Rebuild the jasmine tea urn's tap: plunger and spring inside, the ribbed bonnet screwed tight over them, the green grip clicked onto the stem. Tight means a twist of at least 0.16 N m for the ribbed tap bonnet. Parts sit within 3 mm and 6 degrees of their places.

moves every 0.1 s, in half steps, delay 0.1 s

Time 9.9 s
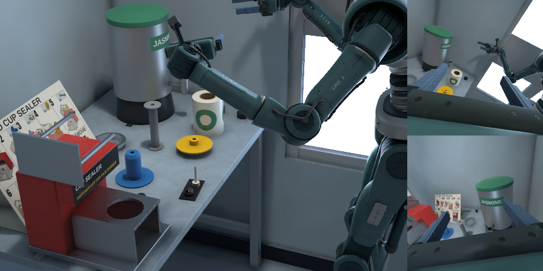C528 R521673790401507491491500600110e631714769 L495656664513514598598482489110e553682594

hold
B501501503
B503503510
B507505520
B510508530
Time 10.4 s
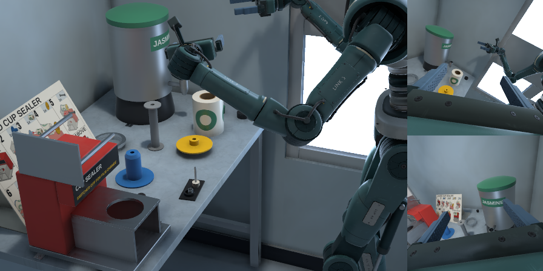C528 R518673788401507489489500599110e629714768 L495656661512514598598482491110e553682592

B514511540
B516514549
B519517557
B521519565
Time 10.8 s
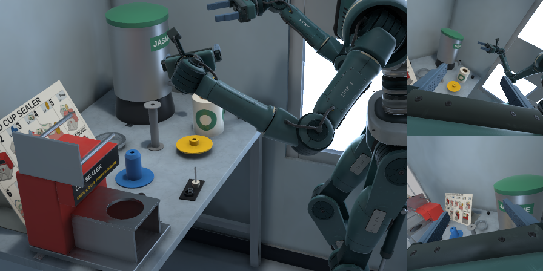C528 R499673770403507477477500597110e614714765 L491656641499514599598482503110e558682582

B523521571
B525522576
B526523579
B526524582
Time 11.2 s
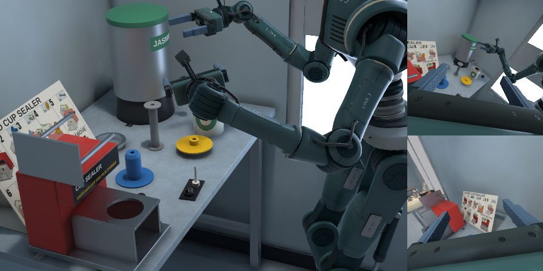C528 R472673733410507457457500590110e586714754 L492656606478514597595482524110e569682563

B526524583
B527524582
B527524581
B526523579
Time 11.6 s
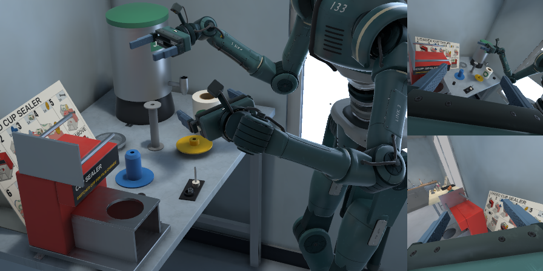C528 R452673686423507437437500577110e558714734 L502656568456514589587482546110e587682544

B524522575
B522520570
B520518563
B518516555
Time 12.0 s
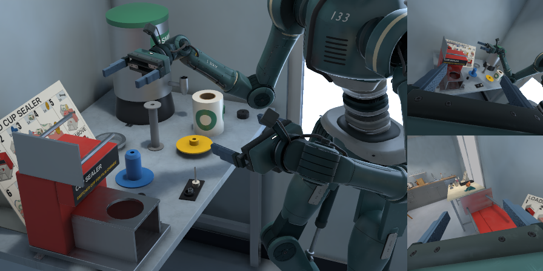C528 R444673641438507422421500562110e537714709 L518656536438514577575482564110e607682531

B516514548
B513511539
B510508529
B507505519
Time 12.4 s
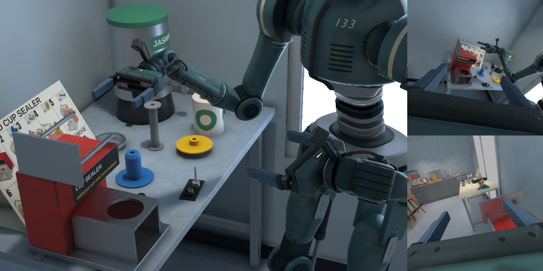C528 R444673613449507414414500551110e526714691 L531656519428514568566482573110e621682525

B503502509
hold
hold
hold
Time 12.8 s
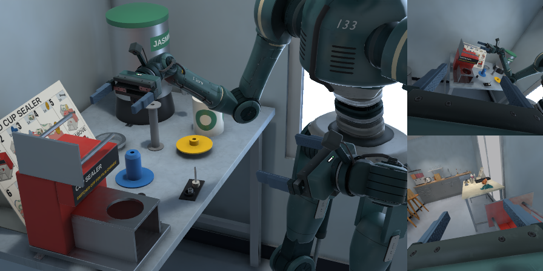C528 R444673608451507413413500549110e524714687 L534656516427514566564482575110e625682524

hold
hold
Re487492530
R498498500e470478567
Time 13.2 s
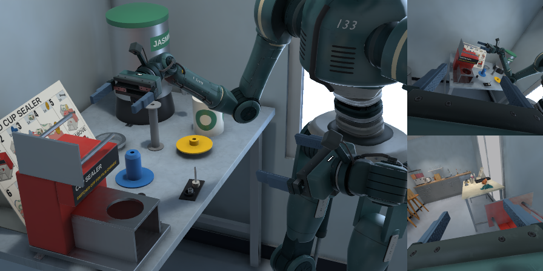C528 R444673608451507413413500549110e524714687 L534656516427514566564482575110e624682524

Re458466587
Re457460585
Re458454579
R500498498e458448570
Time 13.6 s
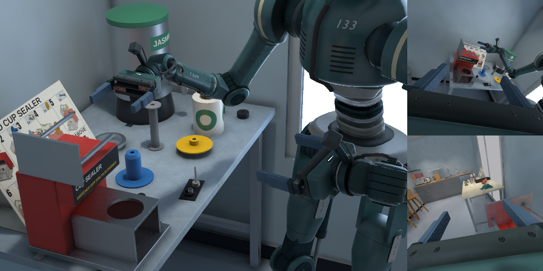C528 R444673609451507413413500549110e517708703 L534656516427514566564482575110e625682524

Re460446562
R500498500e462446553
Re466446546
Re469446539
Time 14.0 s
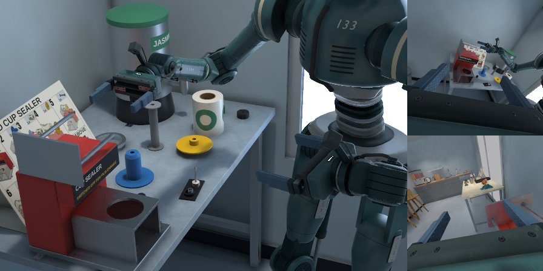C528 R444673609452507413413500549110e508697716 L534656516427514566564482575110e625682524

R500498498500502500500e472450530
Re473454525
Re480464517
hold
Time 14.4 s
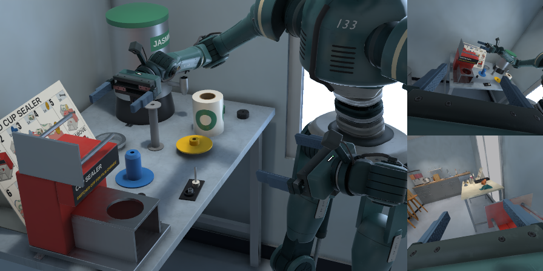C528 R444673608451507413413500549110e503687722 L534656516427514566564482575110e625681524

hold
hold
hold
Re511518493
Re519534485
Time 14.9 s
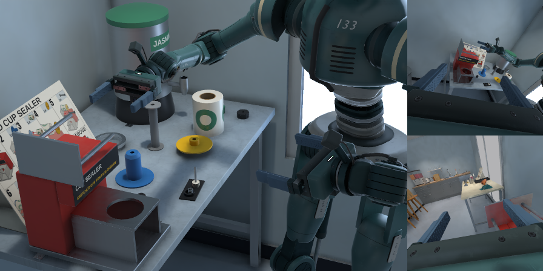C528 R444673608451507413413500549110e501685724 L534656516427514566564482575110e625682524

Re523542478
R500502500e525542475
R500502502e528546470
Re530548464
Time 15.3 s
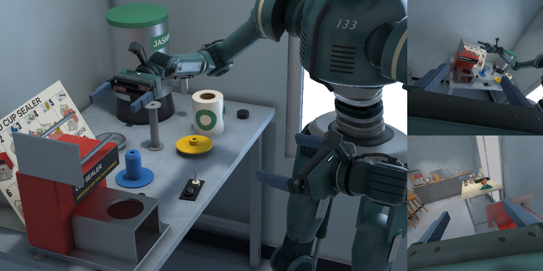C528 R444673608451507413413500549110e506692719 L534656516427514566564482575110e625681524

R502500500500498500500e532550457
R506502499498498500460e535546458
R525508500483492498460e541530492
R545508505466488496460e533498541
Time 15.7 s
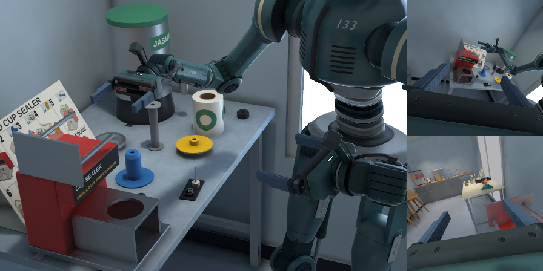C528 R445674608452505412412501548104e512702711 L534656516427514566564482575110e625682524

R542510520455496495460e527478567
R529512532451508494460
R514518546452518491460e517468558
R493532572458536488460e570520515
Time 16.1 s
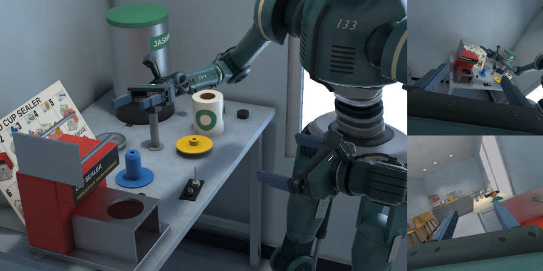C528 R453676613452479415413519545068e518699722 L534656516427514566564482575110e625682524

R480550594465552482460e626566475
R474572603477562475468e647572453
R478588602490564469500e643556439
R488602598502560467500e627536441
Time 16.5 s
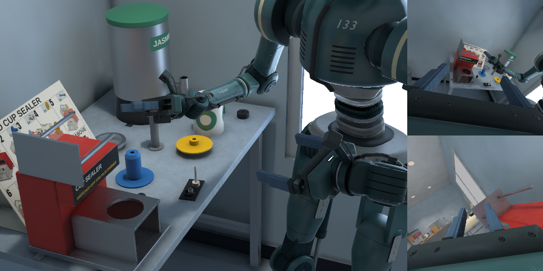C528 R450688632422473444438542566032e539707721 L534656516427514566564482575110e625682524

R502612590511554462500e592514464
R518618580518548456500
R534620568523542451500
R548620560526534448500
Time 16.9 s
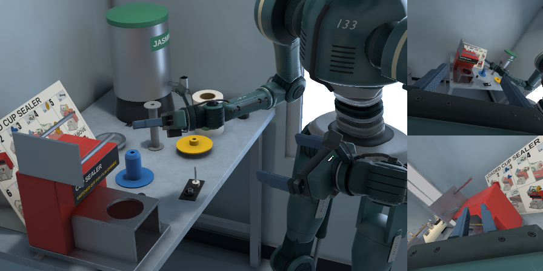C528 R451712650403502477481547586023e559711714 L534656516427514566564482575110e625681524

R560618551528526446500
R572612542527520444500
R584606532527514444500
R595602526529508441500
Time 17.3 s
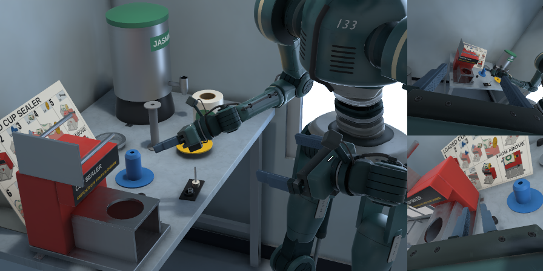C528 R465736660410543499513530595023e565709716 L534656516427514566564482575110e625681524

R596594521527504444500
R585586518523502451500e516502490
R563578513517502461500e511504485
R533566508511502477500e500506485
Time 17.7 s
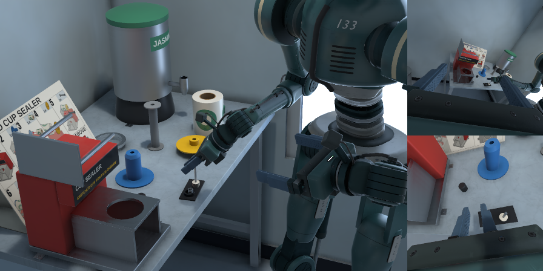C528 R485757665434574513522503597023e570708715 L534656516427514566564482575110e624682524

R508550506504502491500e494506491
R499528502e495506495
Re498502499
hold
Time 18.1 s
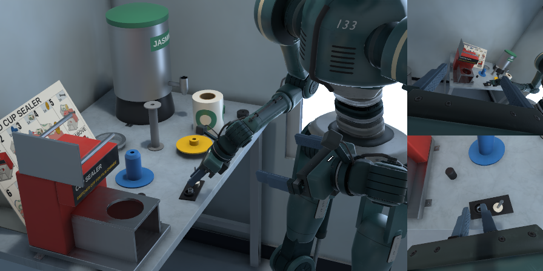C528 R486764666437576515523500597023e569709714 L534656516427514566564482575110e625682524

hold
R492514508
R484526517
R485530516
R492526510
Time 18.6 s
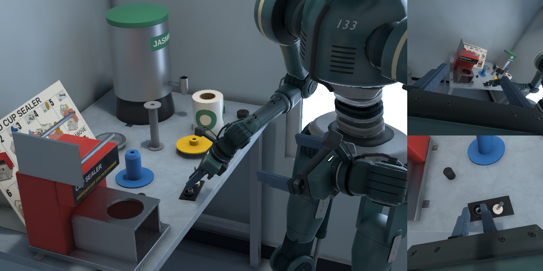C528 R484767667437576515523501597023e568709714 L534656516427514566564482575110e625682524

R497524505
R498522500
hold
R500504500
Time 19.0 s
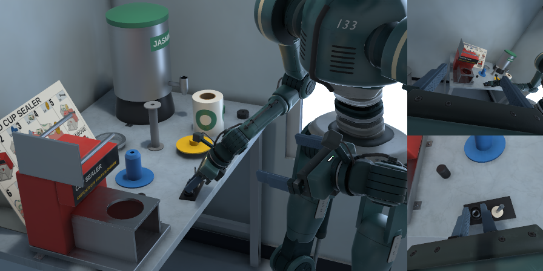C528 R483772669437576515523500597023e567710714 L534656516427514566564482575110e625682524

R500500500
hold
R500500500500500498488
hold
hold
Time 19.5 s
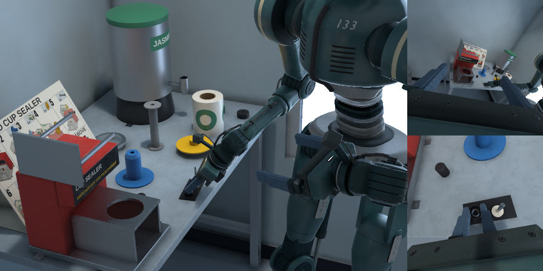C528 R483773669438577514523501597017e567710714 L534656516427514566564482575110e625682524

hold
R500496500
R500478500
R500458500
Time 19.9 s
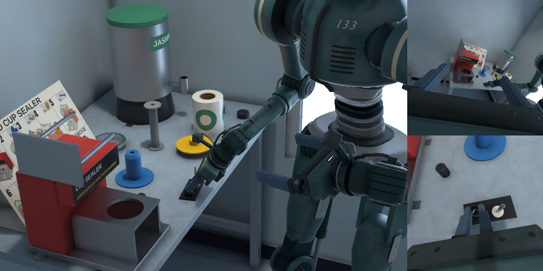C528 R483772669438577514523501597015e567710714 L534656516427514566564482575110e625682524

R500440500502500500500
R500434500e506494507
R500442500e507496504
R500456498
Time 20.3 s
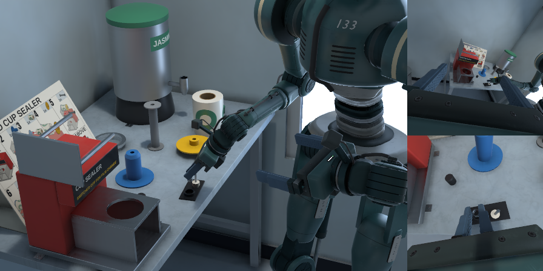C528 R483759669438577515523500597015e567708716 L534656516427514566564482575110e625681524

R498476500
R498492500
hold
hold
R506498517
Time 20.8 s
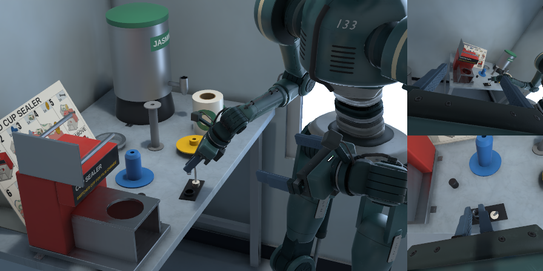C528 R483755669438577515523500597015e567708717 L534656516427514566564482575110e625682524

R511496534
R515494544
R514494540
R510496531500500502500
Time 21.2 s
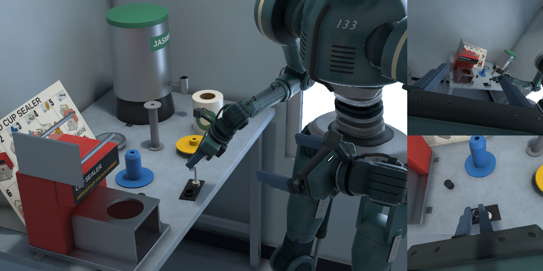C528 R485754674438577515523500597015e570705722 L534656516427514566564482575110e625682524

R507500519
R502512508
R500526502
R500542500
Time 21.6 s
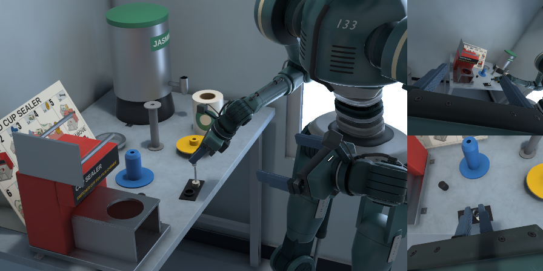C528 R487755679437576515523500597015e572701725 L534656516427514566564482575110e625682524

R500550500
R502552500
R502544500
R500528500
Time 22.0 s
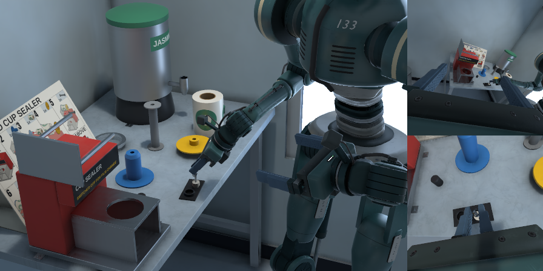C528 R487764679437576515523500597015e572703723 L534656516427514566564482575110e625682524

R500512500500500498510
R500502500500500500507
R500500502500500500500
hold
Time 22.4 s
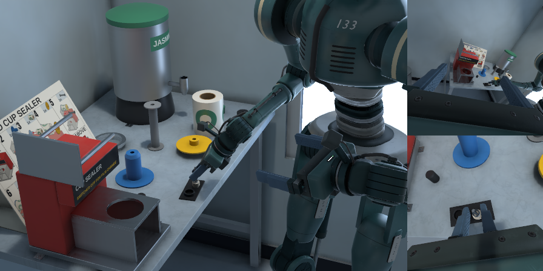C528 R487768679437576515523500597022e571704722 L534656516427514566564482575110e625682524

R500496500
R500480500e506498500
R500466500
R500474500
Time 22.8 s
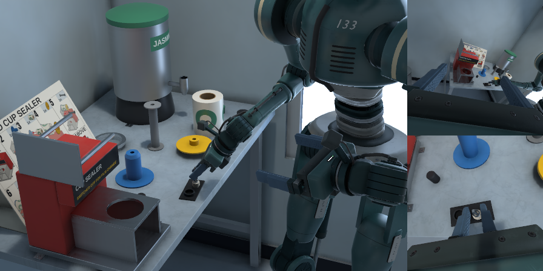C528 R487767679437577515523500597022e572703723 L534656516427514566564482575110e625682524

R498490500
hold
hold
R500500500500500500478
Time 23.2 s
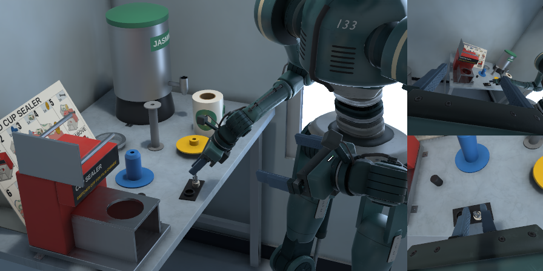C528 R487763679438577515523500597022e572703723 L534656516427514566564482575110e625682524

hold
hold
hold
hold
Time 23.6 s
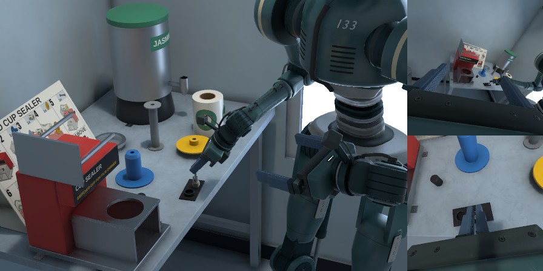C528 R487763679438577515523500597005e572703723 L534656516427514566564482575110e625682524

hold
R500494500
R500470500
R500444500
R500434500
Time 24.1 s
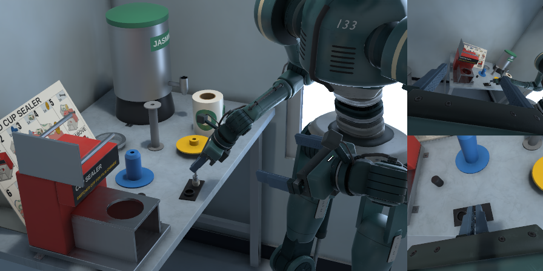C528 R487759679438577515523500597005e572702725 L534656516427514566564482575110e625682524

R500444500
R500466500
hold
hold
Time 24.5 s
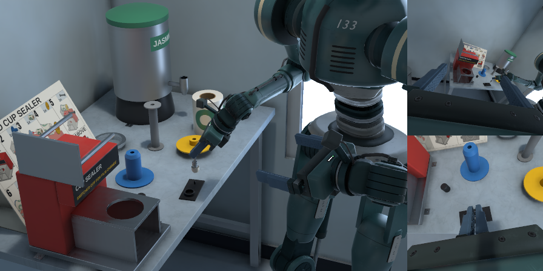C528 R487750679438577515523500597005e571701727 L534656516427514566564482575110e625682524

hold
R500500498
R499498504
R493492531500506500500e507488511
R487482565500512498500e510476524
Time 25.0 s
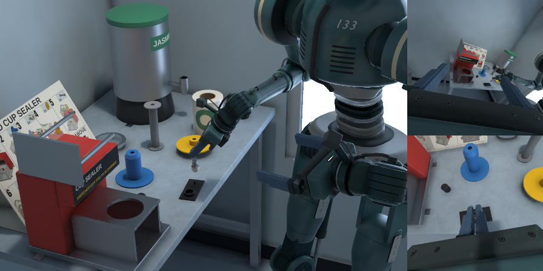C528 R487749680438577515524500597005e572700727 L534656516427514566564482575110e625681524

R483474597500520498500
R480468616500524498500
R478466627500526498500
R479464629500528498500e508454539
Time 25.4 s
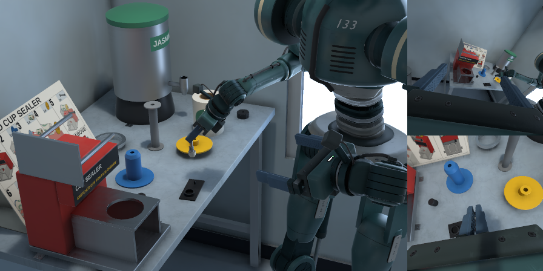C528 R484745697441578522536500593005e573694734 L534656516427514566564482575110e625681524

R479464629500528498500e509462529
R479464629500528500500e516484506
R477464630502526500500e518512483
R479464629502526500500e507520480
